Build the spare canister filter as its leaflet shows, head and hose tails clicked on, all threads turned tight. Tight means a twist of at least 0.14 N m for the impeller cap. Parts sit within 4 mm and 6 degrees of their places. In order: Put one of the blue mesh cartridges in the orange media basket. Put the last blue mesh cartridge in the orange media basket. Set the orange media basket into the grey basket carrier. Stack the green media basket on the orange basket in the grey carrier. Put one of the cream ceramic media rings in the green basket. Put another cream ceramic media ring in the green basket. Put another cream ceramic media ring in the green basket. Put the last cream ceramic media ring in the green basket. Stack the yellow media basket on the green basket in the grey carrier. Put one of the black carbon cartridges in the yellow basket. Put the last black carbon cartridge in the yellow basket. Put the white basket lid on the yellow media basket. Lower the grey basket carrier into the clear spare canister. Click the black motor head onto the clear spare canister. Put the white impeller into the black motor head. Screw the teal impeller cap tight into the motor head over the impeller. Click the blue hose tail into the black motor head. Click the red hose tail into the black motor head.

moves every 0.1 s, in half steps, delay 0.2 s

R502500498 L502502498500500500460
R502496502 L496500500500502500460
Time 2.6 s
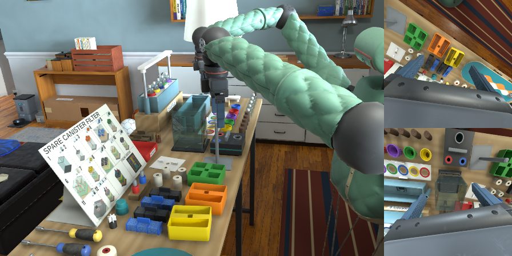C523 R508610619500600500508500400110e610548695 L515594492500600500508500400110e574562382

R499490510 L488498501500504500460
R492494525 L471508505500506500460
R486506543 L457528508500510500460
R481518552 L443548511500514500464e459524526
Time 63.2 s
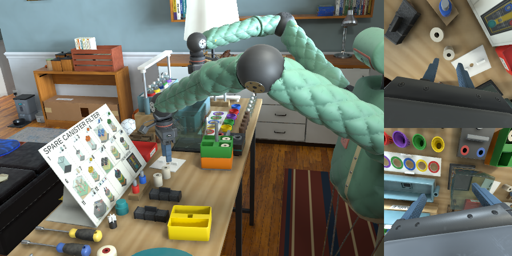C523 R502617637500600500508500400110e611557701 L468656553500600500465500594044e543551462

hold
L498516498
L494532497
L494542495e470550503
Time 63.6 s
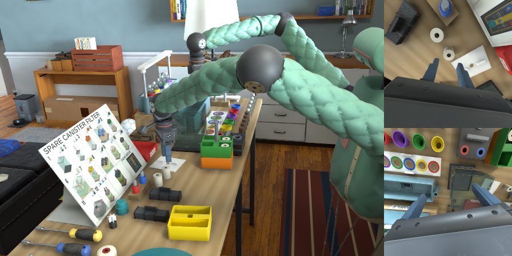C523 R502617637500600500508500400110e611557701 L468656553500600500465500594044e543551462

L496542496e467558491
L498532496e474546496
L502520498
L504508498
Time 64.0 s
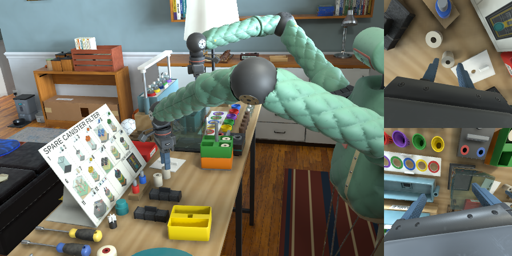C523 R502617637500600500508500400110e611557701 L466665552500600500465500594044e539558461

hold
hold
hold
hold
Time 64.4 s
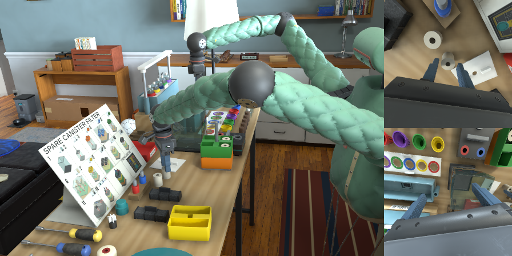C523 R502617637500600500508500400110e612557701 L466667552500600500465500594044e538560460

hold
L502500498500500500484
hold
hold
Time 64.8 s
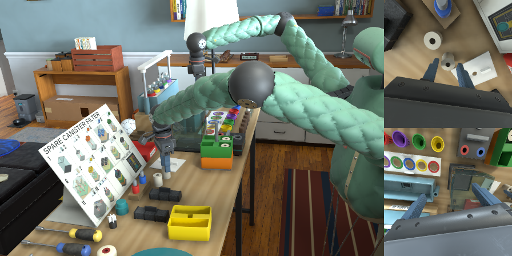C523 R502617636500600500508500400110e611556701 L466667552500600500465500594044e538560460

hold
L502498498
L502482498
L502462498
L504436498
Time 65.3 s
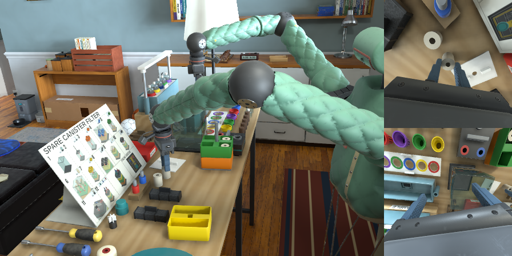C523 R502617637500600500508500400110e611557701 L466667552500600500465500594031e538560460

L508418499
L524410506
L545414514
L566426522e529456511
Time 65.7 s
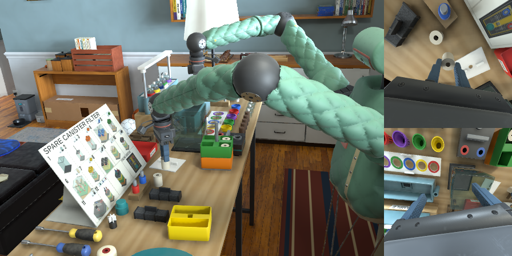C523 R502617637500600500508500400110e611557701 L466654552500600500465500594031e541554459

L582440526e531456513
L593452533e529460513
L595464533e525466514
L594478531e522470518
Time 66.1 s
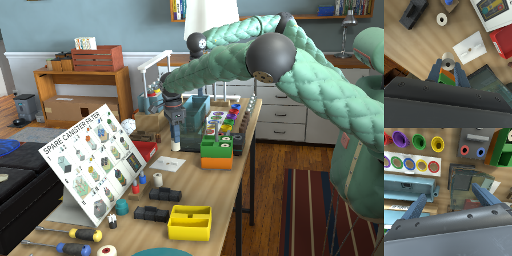C523 R502617637500600500508500400110e611557701 L480637557499600500465500594031e550542458

L590490531
L574502525
L559512518
L535516509
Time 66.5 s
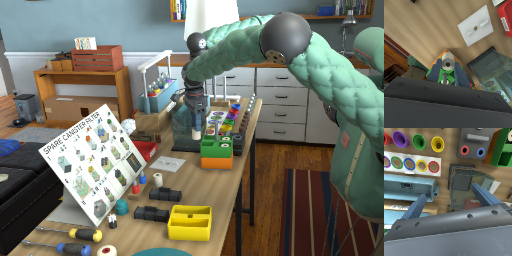C523 R502617637500600500508500400110e611556701 L500632565499600500465500594031e557533460

L518516504
L506510499
hold
hold
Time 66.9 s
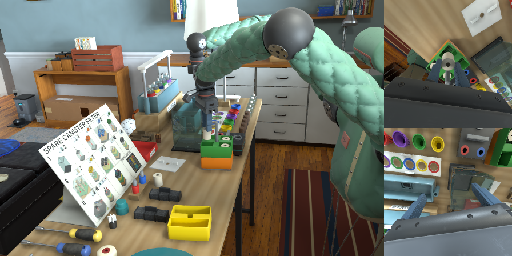C523 R502617637500600500508500400110e611556701 L508635568500600500465500594031e558531461

L504500498
hold
hold
hold
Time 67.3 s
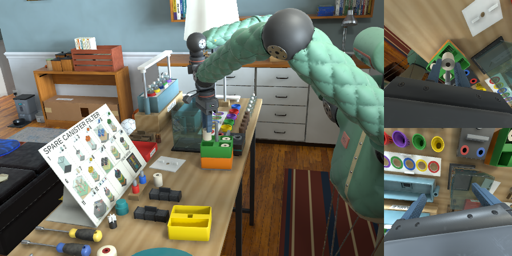C523 R502617636500600500508500400110e611556701 L508635568500600500465500594031e558531461

hold
hold
L500512498
L500524498
L500528498
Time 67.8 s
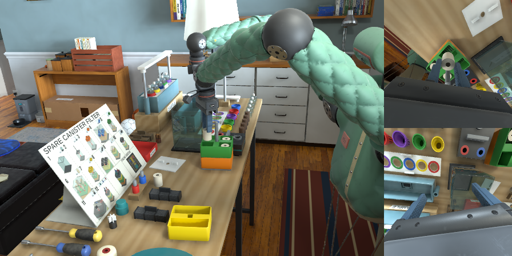C523 R502617637500600500508500400110e611556701 L508635568500600500465500594031e558531461

L500528498
L502530498
L502534496
L502534498
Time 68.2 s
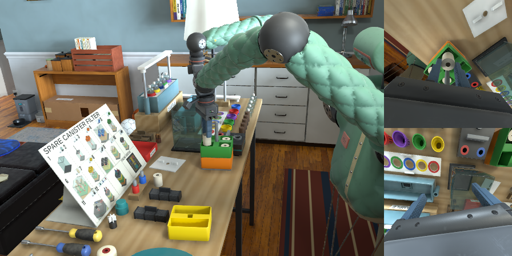C523 R502617637500600500508500400110e611556701 L507641568500600500465500594031e556534463

L504530498
L504522498
L502514498
hold
